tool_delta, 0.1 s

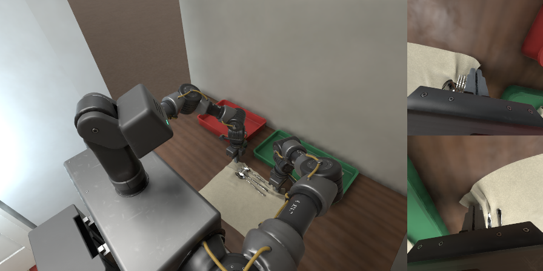R 267 900 561, 2 100 2, -73 3 -68, 2. L 96 900 746, 2 100 2, 73 -3 68, 2. Base. Camera 1755, -6 68 73, 100 9 0

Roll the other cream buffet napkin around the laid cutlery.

R500505488504500499503 L500494487496500500498 B500500500
